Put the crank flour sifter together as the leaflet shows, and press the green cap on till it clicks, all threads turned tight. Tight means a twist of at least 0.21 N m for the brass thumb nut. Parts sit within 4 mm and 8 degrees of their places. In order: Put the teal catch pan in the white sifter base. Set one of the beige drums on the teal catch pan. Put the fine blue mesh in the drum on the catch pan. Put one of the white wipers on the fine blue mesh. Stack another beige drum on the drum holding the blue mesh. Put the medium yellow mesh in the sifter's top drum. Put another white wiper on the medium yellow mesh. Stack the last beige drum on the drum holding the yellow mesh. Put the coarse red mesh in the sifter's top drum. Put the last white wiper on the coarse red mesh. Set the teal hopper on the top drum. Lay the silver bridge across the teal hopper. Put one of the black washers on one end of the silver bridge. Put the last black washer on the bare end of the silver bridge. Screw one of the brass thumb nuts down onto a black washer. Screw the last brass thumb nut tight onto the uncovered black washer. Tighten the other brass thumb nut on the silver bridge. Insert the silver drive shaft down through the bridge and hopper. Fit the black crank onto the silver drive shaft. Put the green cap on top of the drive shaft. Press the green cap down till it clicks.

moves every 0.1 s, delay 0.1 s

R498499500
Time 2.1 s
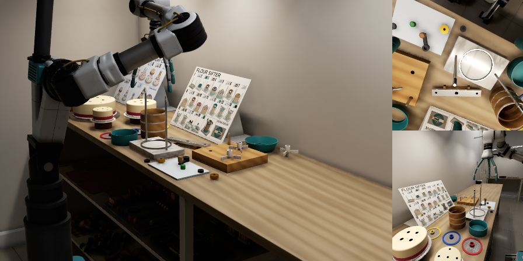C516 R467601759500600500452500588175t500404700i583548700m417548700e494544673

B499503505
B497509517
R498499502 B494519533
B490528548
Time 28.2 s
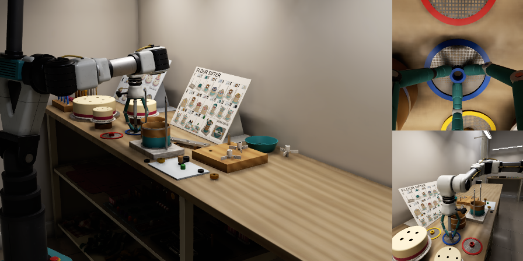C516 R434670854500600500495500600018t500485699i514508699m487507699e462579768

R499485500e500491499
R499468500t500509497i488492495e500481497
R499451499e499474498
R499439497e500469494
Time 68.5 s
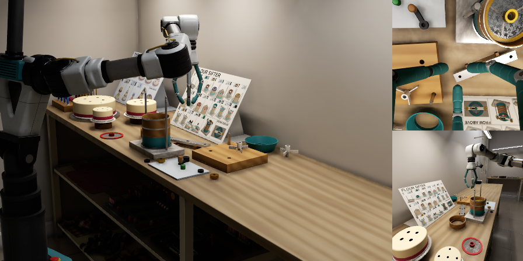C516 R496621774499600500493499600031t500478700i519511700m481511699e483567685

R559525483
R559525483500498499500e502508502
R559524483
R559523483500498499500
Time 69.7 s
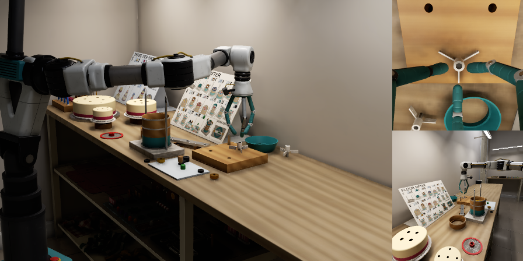C516 R544648761499600500488500599031t500478700i519511700m481511699e485577689

hold
hold
R498503500e500498503
R498508500
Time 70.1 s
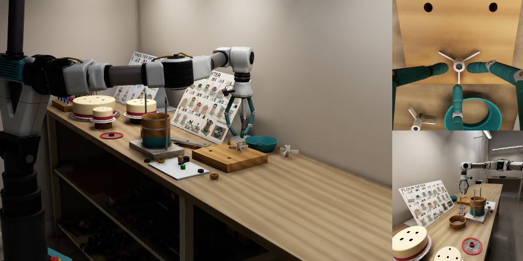C516 R544648761500600500488500599031t500478700i519511700m481511699e485577689

R497517501
R497524501
R497524501
R498518501
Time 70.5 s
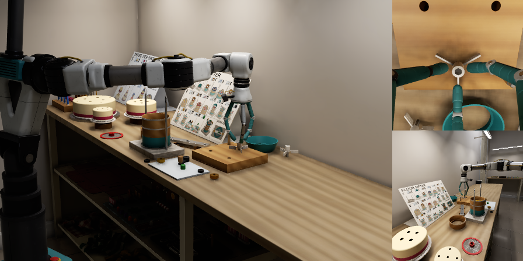C516 R544655761500600500488500599031t500478700i519511700m481511699e485577689

R498509500
hold
R498500500
Rt500504499i497499500m502499500
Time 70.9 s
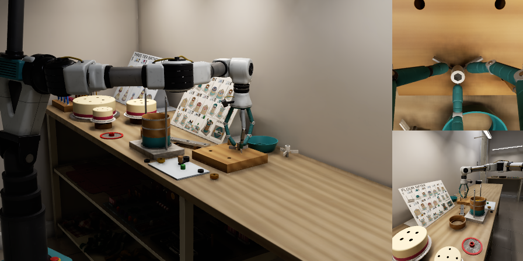C516 R544659761500600500488500599031t500478700i519511700m481511699e485579689

Rt500510499i493496500m507496500
Rt500506500i491495500m509495500
Rt500504500i496497500m504498500
Rt500501500i499499500
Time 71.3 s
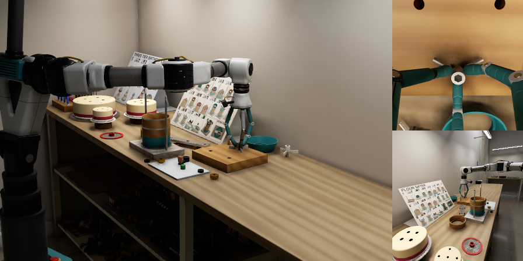C516 R544659761500600500488500599018t500485700i514508700m487507700e485579689

Rt500510496i488493495m511494495
Rt500518493i477487490m522487490
Ri477487490
R498497500i477486489m521489491
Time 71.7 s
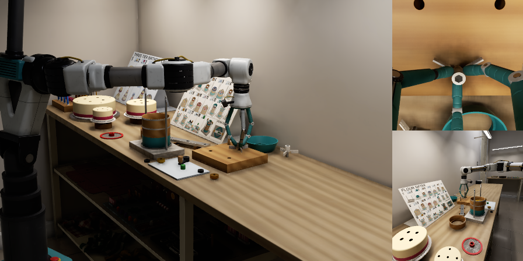C516 R544659761500600500488500599014t500488698i513508700m488506699e485579689

R498492500t500516494i476485489m522490491
R498485500m523491491
R496471500i475485488m524491490
R491460502t500516494m525490490
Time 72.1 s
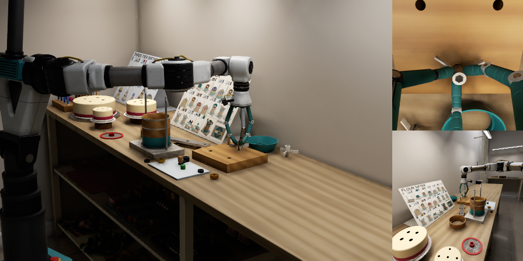C516 R544656761500600500488500599013t500488698i513508699m488505698e485579689

R476457506499501500500i474484487m525490489
R460460511t500517494i473484487m526490489e497489491
R447466514499501500500i473483487m527490489e497490489
R442468515500501500500i472483486m527490488e497491489
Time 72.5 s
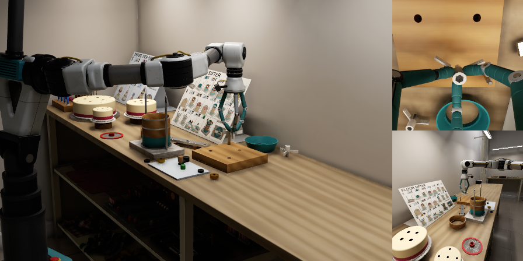C516 R535643764500600500489500599013t500489698i513508699m488505698e484575687

R440470515500502500500t500518494i471483486m528489488e497490491
R440470515t500520492i468482484m531488486
R440470515500502501500
R440471515
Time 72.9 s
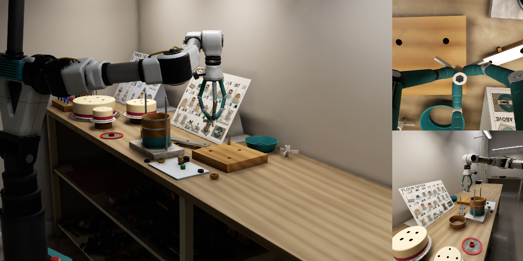C516 R515633769501600500490500600013t500489698i513508699m489506698e483572683

R441470516500502501500t500519493
R440470516
R440470516500502501500e499484511
R440471516
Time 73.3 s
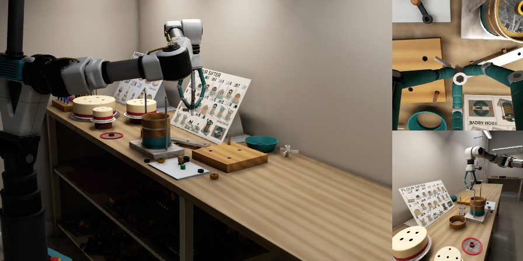C516 R496623775501600500492500600013t500489697i513508699m489506698e483568685

R440472515500502501500m532489486
R439476516
R441491515
R445509514500501500500
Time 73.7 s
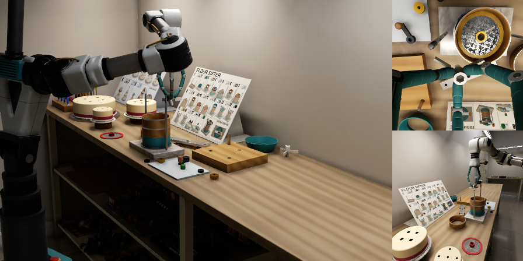C516 R476615780501600500494500600013t500490697i513507699m489507698e483562690

R459528510e502503510
R474539506500501501500
R487536503
R494527501
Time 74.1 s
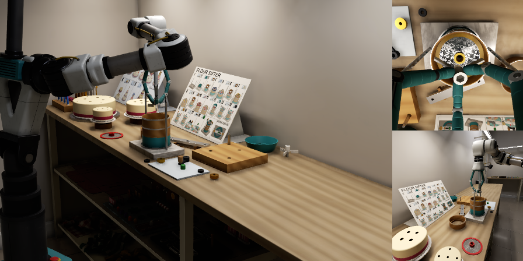C516 R463624784501600500495500600013t500490697i513507699m489507698e483561696

R498515500t500518493i467483483
hold
Rm532489486
hold
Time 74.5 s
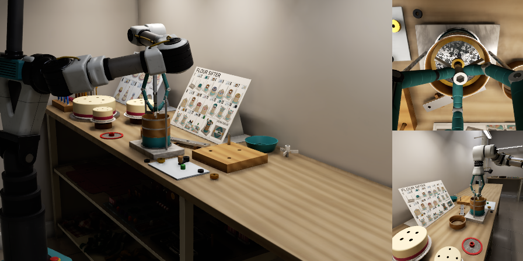C516 R462629784500600500496500600013t500490697i513508699m489507698e484564695

hold
R498499499501500500500
R499500499502499501500
R499502498504497501500
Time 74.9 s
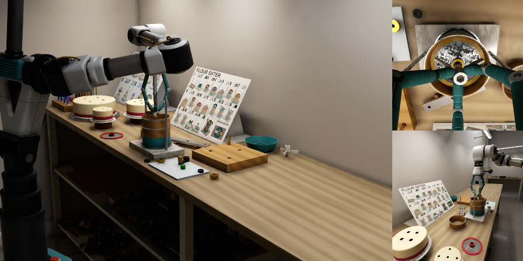C516 R462630784500600501495499600013t500490697i513508699m489507698e484565695

R500503497506496502500t500517494i466483483m533489485
R500504496507496502500
R500505497505497502500
R500506498503498501500
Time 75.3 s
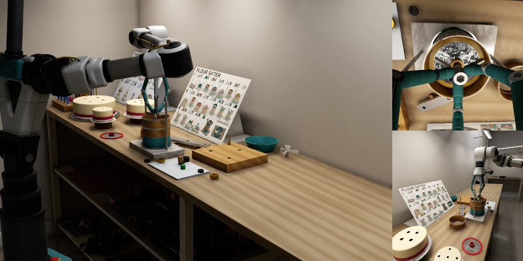C516 R462631783497600507491493599013t500490697i513508699m489507698e484567690

R499507500501499501500
R499507500
R498506500
R498506500
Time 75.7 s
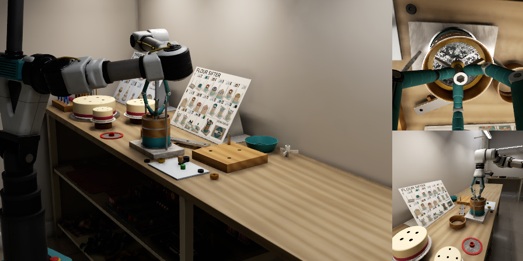C516 R462634783496600508490491599013t500490697i513508699m489507698e484569688

R498506500t500516495i465484483m533490485
R499506500
R499506500
R498506500
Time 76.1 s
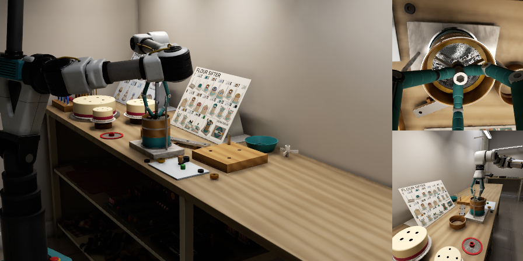C516 R462636783496600509490491599013t500490698i513508699m489507698e484570688

R498505499
hold
hold
R499500500t500513496i470486486m527490488
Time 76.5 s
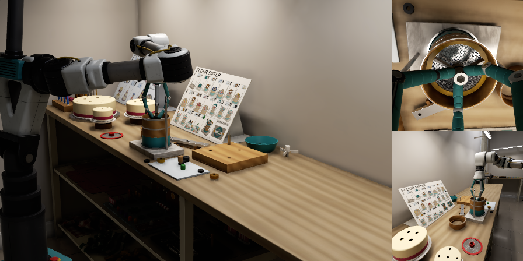C516 R462638783496600509490491599013t500490698i513508699m489507698e484571688

Rt500505498i487494495m512496496
Rt500499500i500500501m500500501
Rt500499500i501500500m499501500
Rt500498500i501500500m499501500
Rt500498500i501501499m499501499
Rt500495500i503502499m497502499
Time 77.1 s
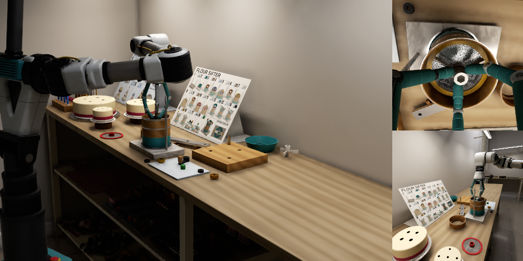C516 R462638783496600509490491599018t500488698i516510700m487508699e484571688

Rt500488501i507504499m492504500
Rt500486502i505502500
Rt500487502m494503501
Rt500490502m498501501
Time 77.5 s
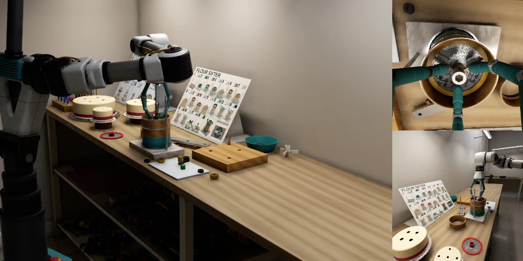C516 R462638783496600509490491599034t500478698i521513699m480512699e484571688

R499496499t500492502
R499489499t500501500i494496498m506496498
R499476500t500515496i482489494m518489494
R498461500t500523493i476486491m524486491
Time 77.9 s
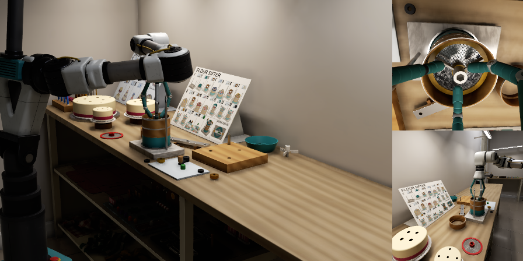C516 R463636783496600508490491599032t500474699i518510698m482510698e484571688

R497448503t500506498i492496497m507496497e496478503
R497440506t500471505i527516506m473516506
R496441517499502499500t500446506i550531507m450530507
R494447531498504499500t500453502i548528504m452528504
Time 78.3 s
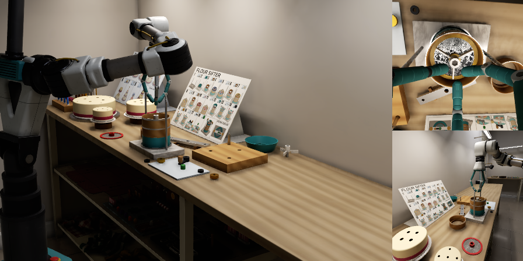C516 R462619784496600509490491599041t500468699i521512698m479512698e483564689

R491466545497506499500i528516499
R490487556497508499500
R490507560497508499500e494488562
R491520561497508499500
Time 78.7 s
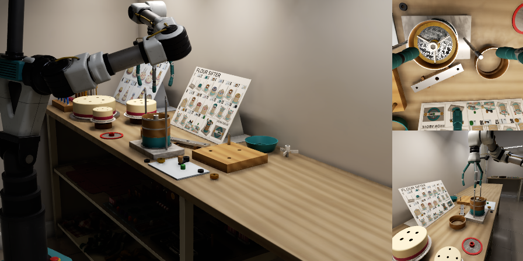C516 R460609799498600506498494600124t500432700i559534700m441534700e482555705

R491528558498508499500
R491535555498508498500
R492541549499507498500
R492547543499506499500
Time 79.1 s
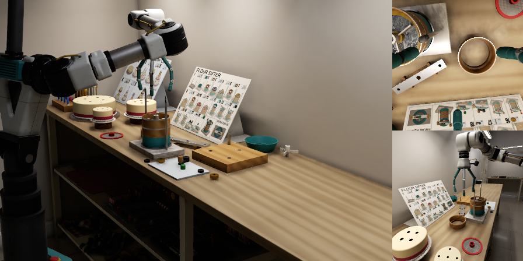C516 R458619819499600502507498600124t500432699i560534699m440534700e479554726

R494552535499504499500e494523536
R495557528499503499500e496525527
R497557519500502499500e498525520
R497554511e501525511
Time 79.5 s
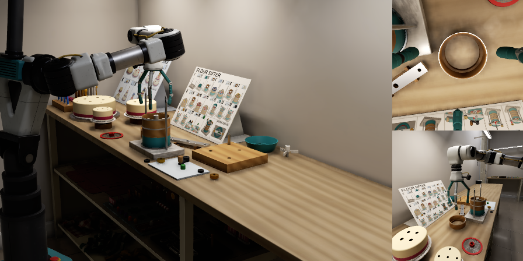C516 R456637831500600499512501599124t500432699i560534699m440534700e476561740

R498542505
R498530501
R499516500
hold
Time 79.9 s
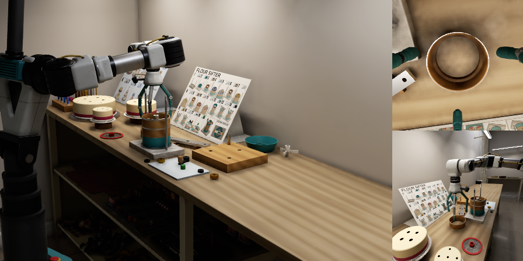C516 R456652833500600500513500599124t500432699i560534699m440534700e476568744

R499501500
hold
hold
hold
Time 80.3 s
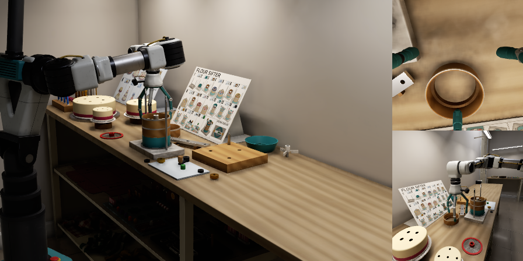C516 R456653833500600500513500599124t500432699i560534699m440534700e477569744

R500493500
R504488501
R518487506
R531492510
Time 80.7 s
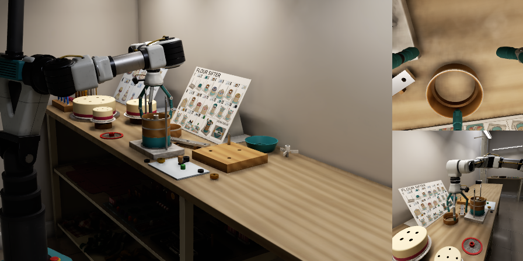C516 R457651833500600500513500599124t500432699i560534699m440534700e477569744

R538506512
R534519511
R521530507e499516507
R510535503
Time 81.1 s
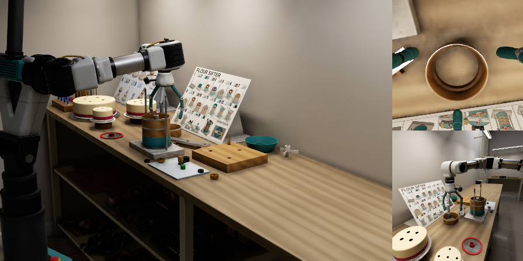C516 R469654837499600500513500599124t500432699i560534699m440534700e476571745

R502531500
R499524499
R499513500
hold
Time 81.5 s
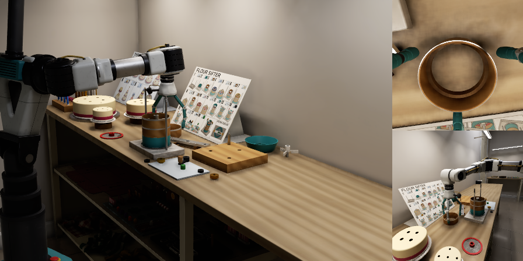C516 R471664837500600500513500599124t500432699i560534699m440534700e476576746

hold
Rt500503500i497499500m502499500
Rt500508500i493496500m506496500
Rt500512500i489494500m510495500
Rt500511500i490494500m510495500
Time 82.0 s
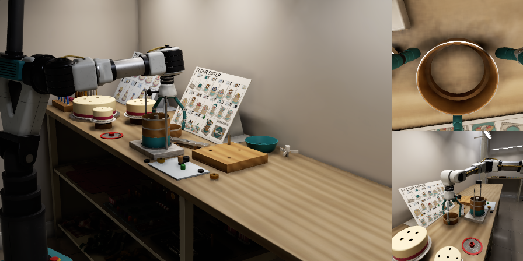C516 R471665837500600500513500599118t500435699i556533699m443533700e476577746

Rt500501500i500499500m499500500
Rt500506500i492495500m507495500
Rt500513499i483490499m517489499
Rt500518499i476486498m524486498
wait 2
R499492500
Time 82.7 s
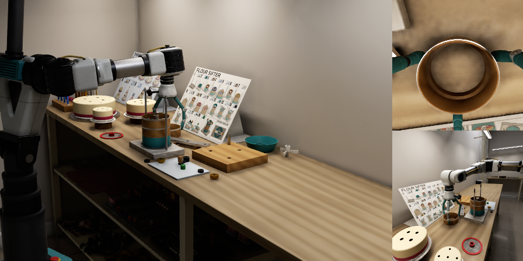C516 R471665837500600500513500599105t500442699i551529699m447531699e476577746

R499484500i477487498
R498468500
R498454499e498479499
R498441499e497473499
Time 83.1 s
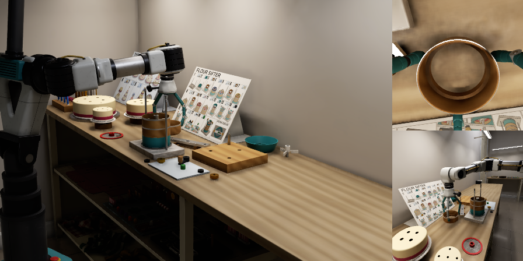C516 R471659837500600500513500599105t500442699i551530699m447531699e476575746

R498434498e496470498
R497431494e496470496
R497431489e497471492
R495432481499499500500e499471484
